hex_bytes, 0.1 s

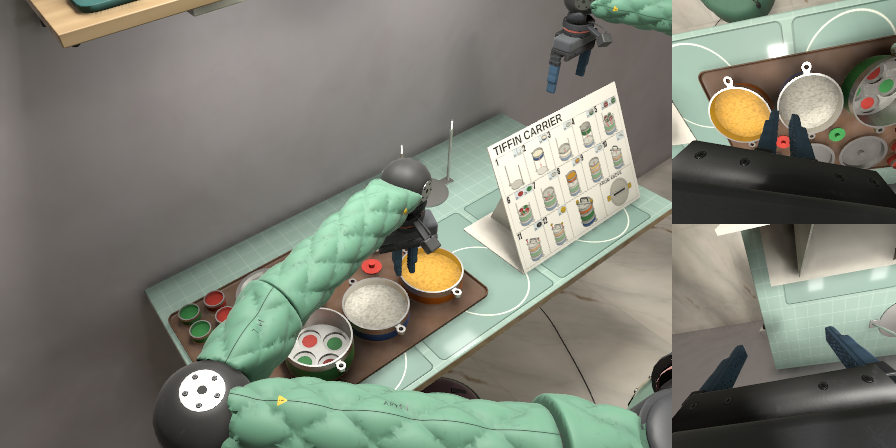R 527 708 1277, 0 100 0, -78 0 -62, 110. L 74 800 748, 0 100 0, -98 0 -22, 16. Base. Camera 946, -5 67 74, 100 8 0

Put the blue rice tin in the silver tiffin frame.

8008008008008008000008007E58E87F67FC85EDB5800800800
